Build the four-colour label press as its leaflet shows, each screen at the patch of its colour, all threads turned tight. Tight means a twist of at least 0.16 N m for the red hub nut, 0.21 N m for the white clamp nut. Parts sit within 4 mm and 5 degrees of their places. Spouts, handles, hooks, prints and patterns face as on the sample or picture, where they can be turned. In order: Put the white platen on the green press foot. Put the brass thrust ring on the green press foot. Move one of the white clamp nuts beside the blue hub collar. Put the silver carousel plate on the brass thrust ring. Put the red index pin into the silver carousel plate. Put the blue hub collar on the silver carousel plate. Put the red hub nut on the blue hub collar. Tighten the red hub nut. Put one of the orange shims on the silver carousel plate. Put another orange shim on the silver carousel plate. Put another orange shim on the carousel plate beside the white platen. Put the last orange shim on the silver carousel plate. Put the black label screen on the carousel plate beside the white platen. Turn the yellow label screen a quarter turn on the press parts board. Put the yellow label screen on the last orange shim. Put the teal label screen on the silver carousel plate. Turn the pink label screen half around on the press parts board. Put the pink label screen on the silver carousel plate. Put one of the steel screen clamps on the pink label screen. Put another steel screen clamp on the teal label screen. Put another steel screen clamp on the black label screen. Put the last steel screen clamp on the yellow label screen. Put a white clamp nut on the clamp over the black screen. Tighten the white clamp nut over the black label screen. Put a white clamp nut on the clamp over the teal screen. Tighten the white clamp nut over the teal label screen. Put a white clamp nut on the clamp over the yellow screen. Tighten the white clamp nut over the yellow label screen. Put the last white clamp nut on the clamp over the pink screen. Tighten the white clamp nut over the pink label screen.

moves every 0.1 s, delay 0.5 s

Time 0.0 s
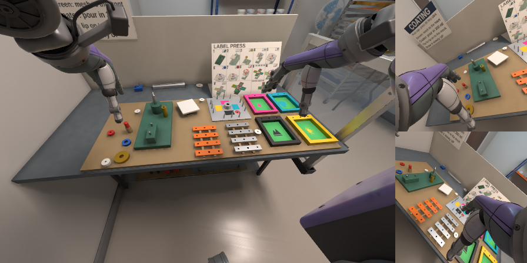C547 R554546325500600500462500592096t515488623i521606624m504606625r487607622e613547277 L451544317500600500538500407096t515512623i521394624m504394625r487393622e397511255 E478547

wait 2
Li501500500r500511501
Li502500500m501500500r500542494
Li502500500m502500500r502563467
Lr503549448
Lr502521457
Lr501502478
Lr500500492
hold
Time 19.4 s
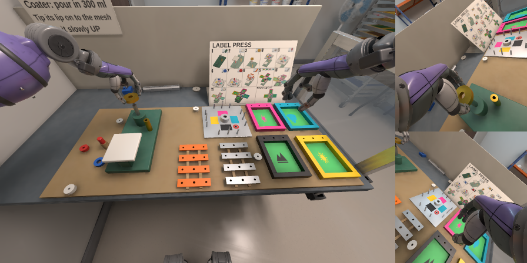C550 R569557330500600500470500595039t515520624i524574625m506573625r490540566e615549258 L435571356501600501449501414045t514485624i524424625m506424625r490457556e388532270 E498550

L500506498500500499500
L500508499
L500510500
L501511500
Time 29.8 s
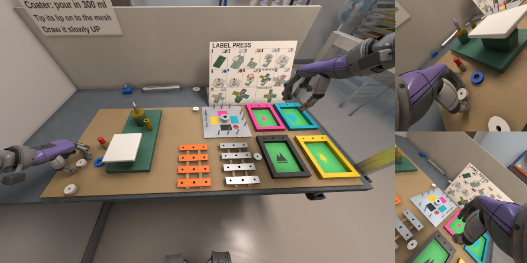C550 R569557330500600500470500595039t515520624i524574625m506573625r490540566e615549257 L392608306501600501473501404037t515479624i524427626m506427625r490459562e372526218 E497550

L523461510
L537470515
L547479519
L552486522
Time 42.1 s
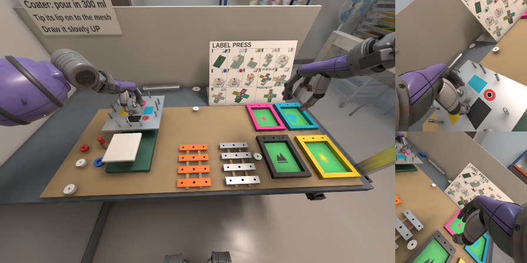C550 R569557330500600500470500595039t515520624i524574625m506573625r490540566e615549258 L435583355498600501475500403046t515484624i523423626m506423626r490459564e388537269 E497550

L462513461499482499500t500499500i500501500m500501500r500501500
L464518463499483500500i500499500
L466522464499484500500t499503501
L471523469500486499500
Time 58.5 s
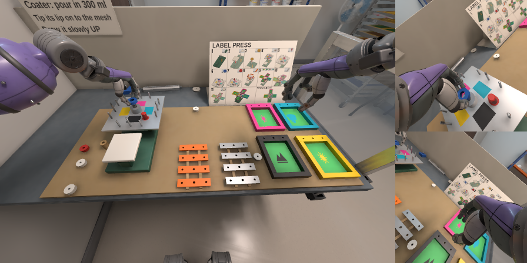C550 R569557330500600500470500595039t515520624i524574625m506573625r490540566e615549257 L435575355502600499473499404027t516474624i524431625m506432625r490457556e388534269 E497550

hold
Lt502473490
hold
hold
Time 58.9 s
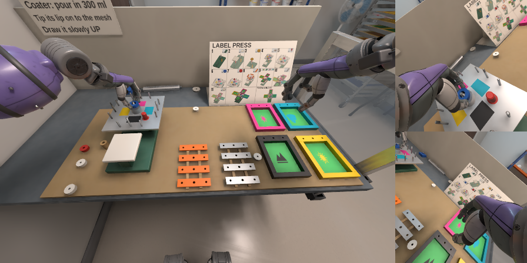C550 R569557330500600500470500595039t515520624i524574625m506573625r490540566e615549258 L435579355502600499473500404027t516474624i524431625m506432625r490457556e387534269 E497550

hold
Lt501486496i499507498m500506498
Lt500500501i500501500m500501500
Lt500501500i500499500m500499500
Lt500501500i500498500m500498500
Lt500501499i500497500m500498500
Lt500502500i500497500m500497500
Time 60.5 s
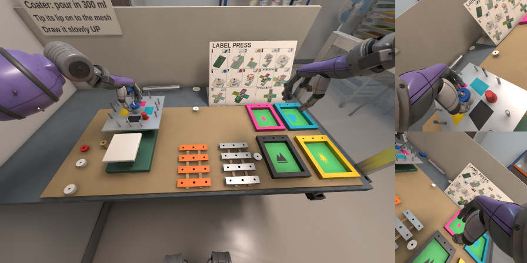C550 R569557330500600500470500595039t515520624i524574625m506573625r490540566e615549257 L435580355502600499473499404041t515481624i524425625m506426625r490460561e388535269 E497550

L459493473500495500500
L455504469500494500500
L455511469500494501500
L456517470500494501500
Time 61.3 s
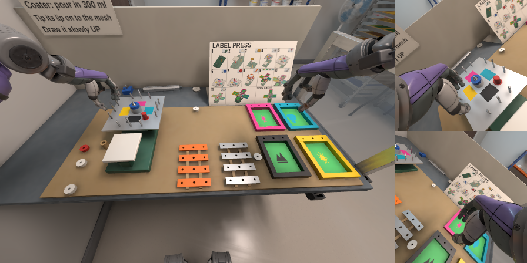C550 R569557330500600500470500595039t515520624i524574625m506573625r490540566e615549257 L418570344502600500481500402044t515483624i524424625m506424625r490460566e379531254 E497550

L469540479499495501500
L479537486500496500500
L489530493500497500500
L495520497
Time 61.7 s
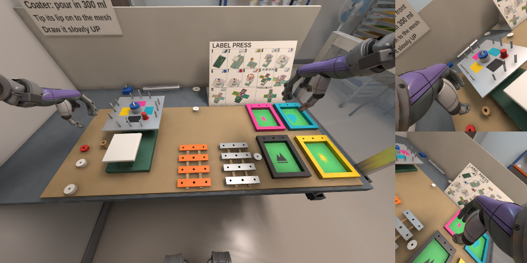C550 R569557330500600500470500595039t515520624i524574625m506573625r490540566e615549257 L400579331501600500491500400044t515483624i524424625m506424625r490460566e373530236 E497550

L499509499
hold
hold
hold
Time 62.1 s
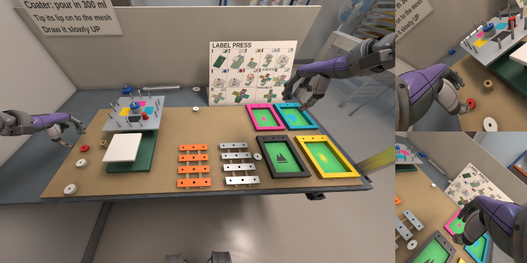C550 R569557330500600500470500595039t515520624i524574625m506573625r490540566e615549257 L387594323500600500498500400044t515483624i524424625m506424625r490460566e372529227 E497550

L500507501
L501514501501500500500
L501516501
L500512500t500497500i500502500m500503500
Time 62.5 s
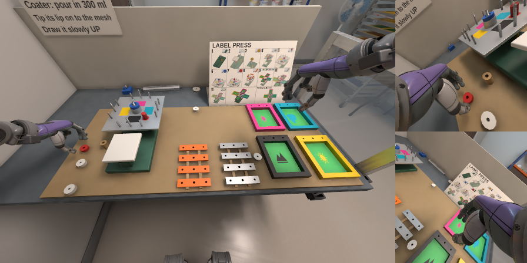C550 R569557330500600500470500595039t515520624i524574625m506573625r490540566e615549257 L386600322500600500499500400044t515483624i524424625m506424625r490460566e372530227 E497550

L500510500t500492500i500508500m500508500
L500509500t500488500i500511500m500512500
L500506500t500493500i500507500m500504500
Lt500493499i499503500m500503499r500500499
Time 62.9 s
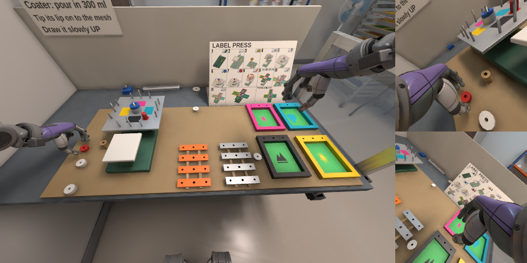C550 R569557330500600500470500595039t515520624i524574625m506573625r490540566e615549257 L386603322500600500499500400044t515483624i524424625m506424625r490460566e372530228 E497550

Lt501482495i498507498m500508497r500500497
Lt503471489i498514495m499514494
Lt503471489i498516495m499515494r500500497
Lt503471489i498517495m499516494r500500497
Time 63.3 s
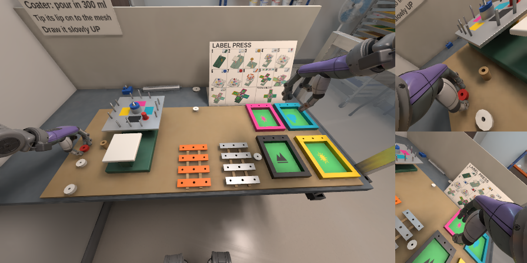C550 R569557330500600500470500595039t515520624i524574625m506573625r490540566e615549257 L386607322500600500499500400026t515474624i524433625m506433625r490460566e372532229 E497550

hold
Lt503471488r500499497
Lt503470488m500514494r500499497
hold
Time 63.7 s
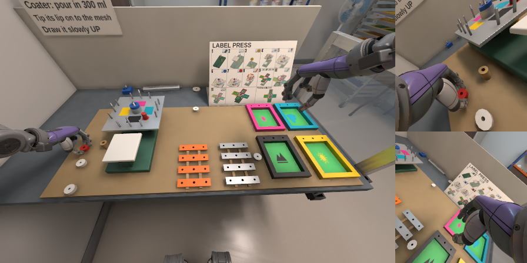C550 R569557330500600500470500595039t515520624i524574625m506573625r490540566e615549257 L386608322500600500499500400021t516470623i524434625m506434624r490460563e372532229 E497550

L500494500500498500500t502470488r500499498
L502483500500497500500
L509472502500493500500
L521464504500487500500r500499499
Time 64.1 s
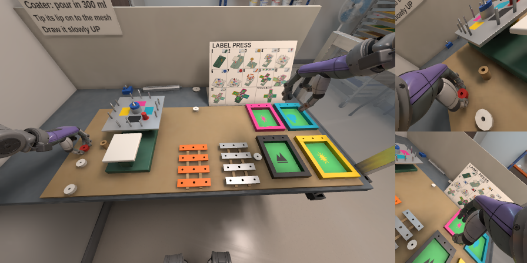C550 R569557330500600500470500595039t515520624i524574625m506573625r490540566e615549257 L386608322500600500499500400021t516471624i524435625m505435625r490459559e372532230 E497550

L532461506500481500500
L539464507499478500500
L544467508500476500500e505504535
L547468509500475500500
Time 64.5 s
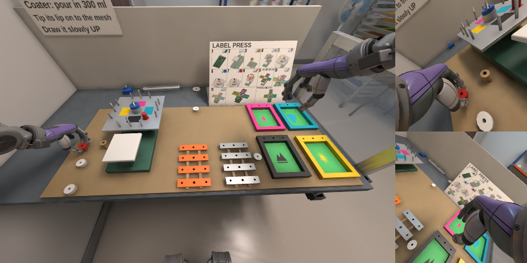C550 R569557330500600500470500595039t515520624i524574625m506573625r490540566e615549257 L387603322500600500502500400021t516471624i524435625m505435625r490458557e372531229 E497550

L549469509500474500500
L549474508499474500500
L550476509500473500500
L551478509500473500500e539495567
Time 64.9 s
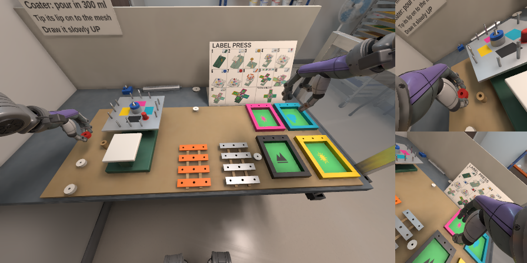C550 R569557330500600500470500595039t515520624i524574625m506573625r490540566e615549258 L400588325500600500530500404021t516471624i524435625m505435625r490457556e373531232 E497550

L554479510499474500500e546481565
L554481510499475500500e550464557
L552484509499476500500t501470488m501514494e554456548
Re499502501 L548489508500478500500e553458536
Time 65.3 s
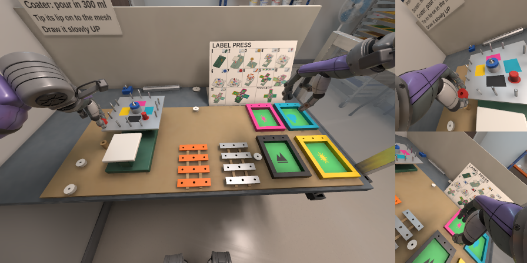C550 R569557330500600500470500595039t515520624i524574625m506573625r490540566e615549258 L421575328500600501563501422021t516471624i524435625m505435625r490457556e379533254 E497550

L539496507500482500500e547470525
L527503505500487500500e533481515
L514508502500493500500e519492508
L505505501500497500500
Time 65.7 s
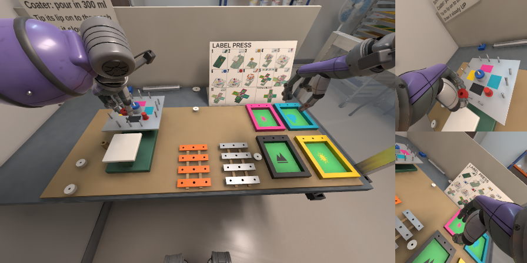C550 R569557330500600500470500595039t515520624i524574625m506573625r490540566e615549257 L443567332500600501587501451021t516471624i524435625m505435625r490457556e397526280 E498550

hold
L500500500500500499500
hold
B502502500
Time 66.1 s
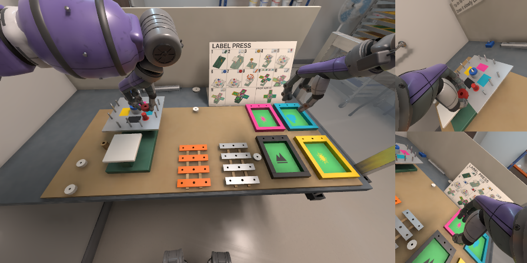C550 R569558330500600500470500595039t515520624i524574625m506573625r490540566e615550257 L457566335499600501596501472021t514471624i524435625m507435625r490457556e416512292 E497550

B508508500
B517516500
B525524500
B531529500
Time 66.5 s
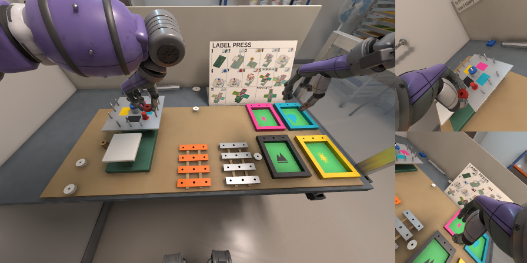C550 R569557330500600500470500595039t515520624i524574625m506573625r490540566e615550258 L458567335499600501597501474021t514471624i524435625m507435625r490457556e418511292 E497550

B533531500
B532530500
Lt504470488 B527526499
B520519499
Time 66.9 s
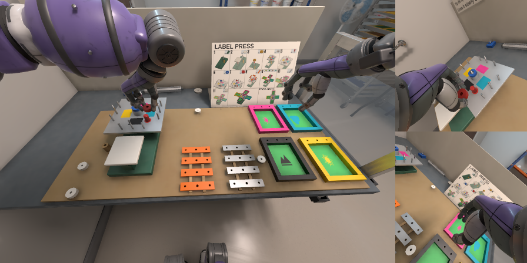C550 R569557330500600500470500595039t515520624i524574625m506573625r490540566e616550257 L458566335499600501597501474021t514471624i524435625m507435625r490457556e418512292 E497550

B512511500
hold
hold
hold
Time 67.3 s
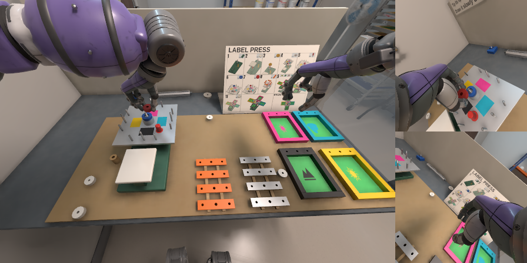C550 R569557330500600500470500595039t515520624i524574625m506573625r490540566e617550256 L458567335500600501596500474021t514471624i524435625m507435625r490457556e419511290 E498550

hold
hold
hold
hold
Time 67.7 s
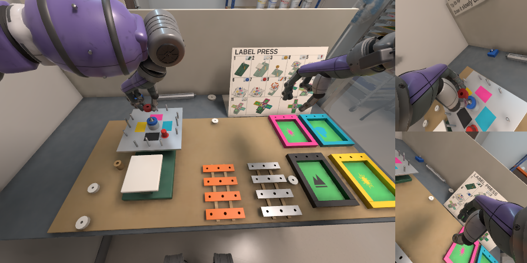C550 R569557330500600500470500595039t515520624i524574625m506573625r490540566e615550257 L458567335500600501596500474021t515471624i524435625m507435625r490457556e418511292 E498550

L499505498
L498509497501500501500e499498499
L498511498e500496499
L499509499e502496500
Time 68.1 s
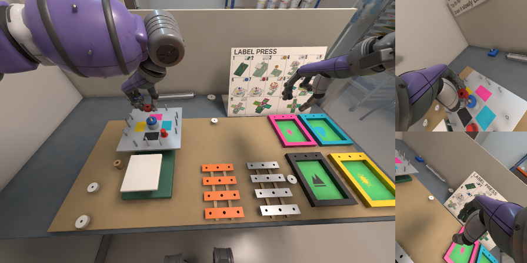C550 R569557330500600500470500595039t515520624i524574625m506573625r490540566e615550258 L458567335500600501596501474021t515471624i524435625m507435625r490457556e418511292 E498550

hold
hold
L500501500
hold
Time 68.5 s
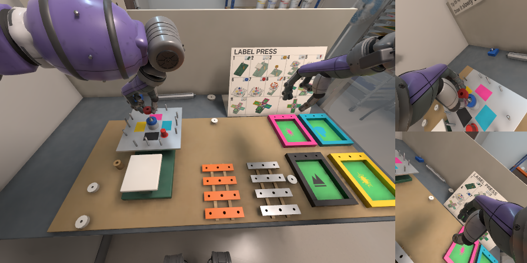C550 R569557330500600500470500595039t515520624i524574625m506573625r490540566e615549258 L457569334499600502596502474021t515471624i524435625m507435625r490457556e417511292 E498550

hold
hold
L500502500501501501500
L501505499e503494500
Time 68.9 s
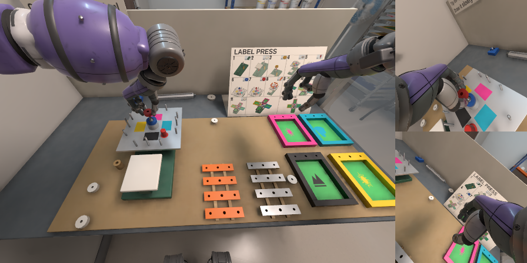C550 R569557330500600500470500595039t515520624i524574625m506573625r490540566e615550258 L457571334499600502596502474021t515471624i524435625m507435625r490457556e418510292 E497550

L501507499e503494500
L500507500500500501500e505495501
L500508500e504497501
L500507500e503495500
Le501498500
hold
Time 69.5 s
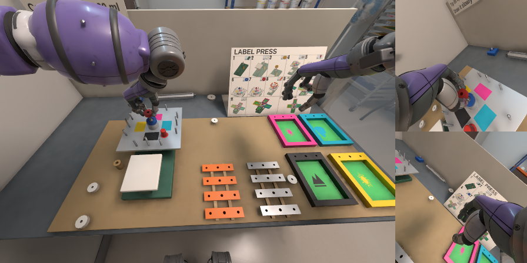C550 R569557330500600500470500595039t515520624i524574625m506573625r490540566e615550258 L457572334498600503596503473021t515471624i524435625m507435625r490457556e418510292 E497550

hold
hold
L499501501498523499500t503477492i497512496m499511496r500500499
L499501501497546498500t502483495i498509497m499508497e465493480
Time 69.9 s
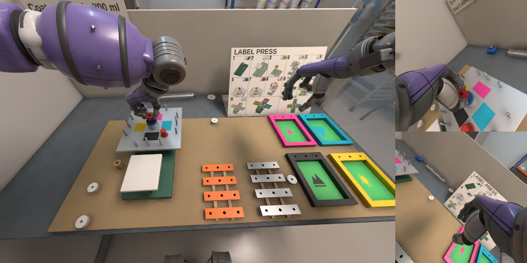C550 R569557330500600500470500595039t515520624i524574625m506573625r490540566e615550258 L457575334497600503596503473021t515471624i524435625m507435625r490457556e420508292 E497550

L498501500498558498500t502486496i498507498m500506498
L499501500499558499500t501489497i499506498m500504499e455501469
L500501500500558500500t499490497
L500500500500558500500t499488497i499507498e459507464
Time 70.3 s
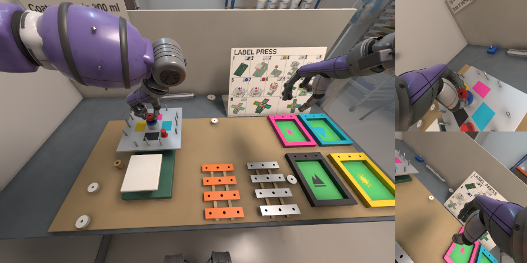C550 R569557330500600500470500595039t515520624i524574625m506573625r490540566e615550258 L457576334497600502596503471021t515471624i524435625m507435625r490457556e420508293 E498550

L500500500500554500500t499484496i499509498m500506498
L500500500500551499500t500480494i499511497m500508497
L499501500500546499500e483506480
L499501500500542499500t500482494
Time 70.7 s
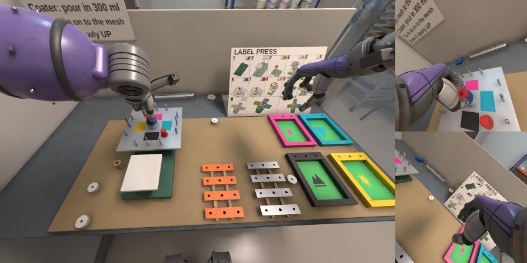C550 R569557330500600500470500595039t515520624i524574625m506573625r490540566e615550258 L457575334500600500544500410022t517472624i523434625m506435625r490457555e404507283 E498550

L500500500500540500500t500483495i498510497
L500500501501539500500t500484495i498509497m501507497
L500500501501539500500t500485495e499526507
L500500501500540500500m500506498e504534512
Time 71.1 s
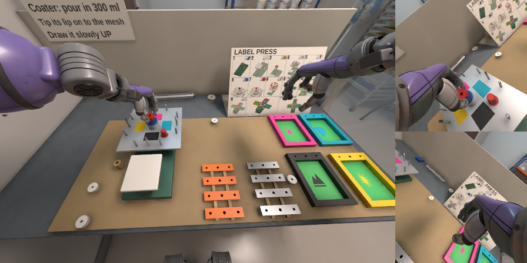C550 R569557330500600500470500595039t515520624i524574625m506573625r490540566e615550258 L457576334500600499469500405022t516471624i524434625m506435625r490457555e390510269 E497550

L499500500500545500500t499483495
L500500500500552500500t499482494i499510497m500507497
L500500501500556500500t499480494i498511497m500508497
L500500501500557500500m500509497
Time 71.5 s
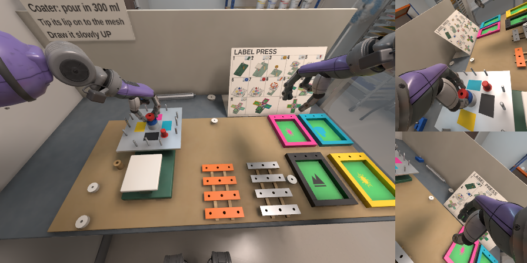C550 R569557330500600500470500595039t515520624i524574625m506573625r490540566e615550258 L457576334500600500423500437022t516472624i524434625m506435625r490457555e387513267 E497550

L500500501500558501500t499481494e544502537
L501500500500558501500t499482494e548494535
L501499500500558501500
L500499500501559502500t499483495i499511497m500508497e547494525
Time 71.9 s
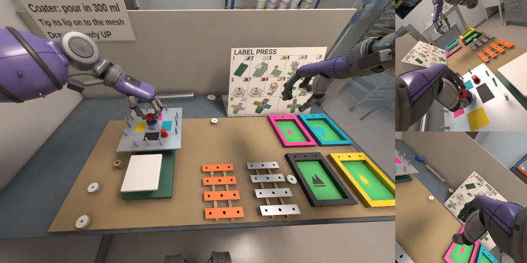C550 R569557330500600500470500595039t515520624i524574625m506573625r490540566e615550258 L457576334500600500400500499022t516471624i524434625m506435625r490457555e391524274 E497550

L501500500501559502500t499484495e544483519
L501499500501559502500t499485495i499510497m500507497e539476514
L500499501500545502500t499492498i499504499m500503499
L500499501500521502500t500499500i499500500m500499500
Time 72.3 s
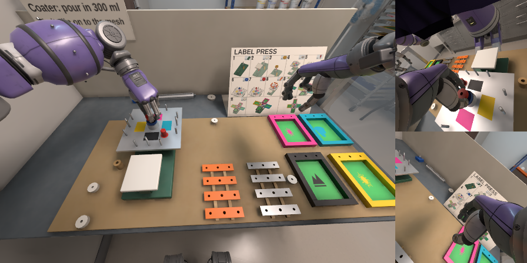C550 R569557330500600500470500595039t515520624i524574625m506573625r490540566e615550258 L457576334502600500432501573022t516471624i523434625m506435625r490457555e408526289 E497550

L499499500500492502500t500501500i499499500m500499500
L499499500500465501500t500501500i500499500m500499500e485501495
L499500500500449501500t500502500i500498500m500498500
L498500500500444501500
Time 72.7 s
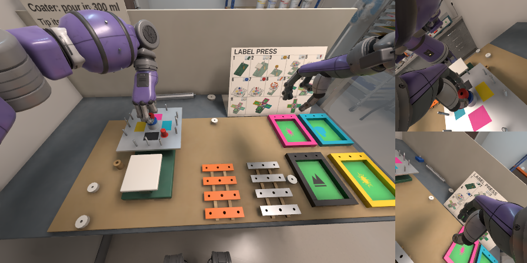C550 R569557330500600500470500595039t515520624i524574625m506573625r490540566e615550258 L457575334502600500508500600022t516472624i524434625m506435625r490457555e425520297 E498550

L498500500500444500500e457500480
L498500500500443500500t500501500m500499500r500501502
L499499499500443500500r500501505e453496469
L500499499500444499500t499501500r500501505e455492464
